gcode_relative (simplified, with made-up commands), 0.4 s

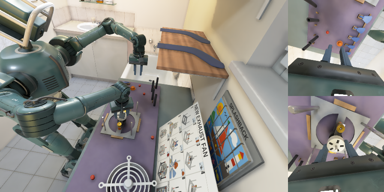R 469 -53 88, -8 15 -98, -87 -49 -1, 52. L 504 228 189, 0 1 -100, -99 -10 0, 26. Base. Camera 622 -532 675, -6 75 -66, 99 15 7

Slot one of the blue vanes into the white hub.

T1 G91 G1 X0.0 Y-0.2 Z3.2 A0.0 B0.2 C0.0 S63.2
